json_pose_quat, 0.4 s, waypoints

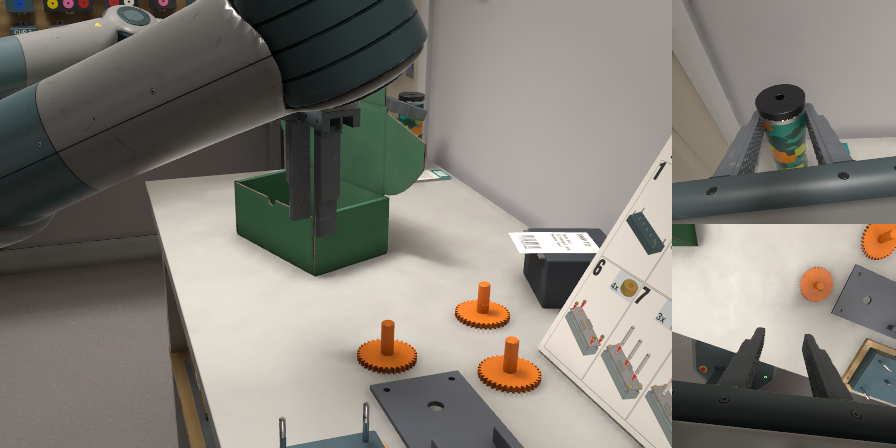R 469 -237 178, 0 0 -100, 1 -100 0, 50. L 1021 346 125, 93 -10 -34, -11 -99 0, 52. Base. Camera 63 -997 501, 47 81 -36, 87 -50 1
{"right": {"position": [0.469, -0.237, 0.178], "rotation": [0.000, -1.000, -0.005, 0.000], "gripper": 0.050}, "left": {"position": [1.021, 0.346, 0.125], "rotation": [0.032, 0.819, -0.043, 0.572], "gripper": 0.052}, "base": [0.000, 0.000, 0.000]}

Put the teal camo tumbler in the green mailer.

{"left": {"position": [1.021, 0.346, 0.165], "gripper": 0.040}}
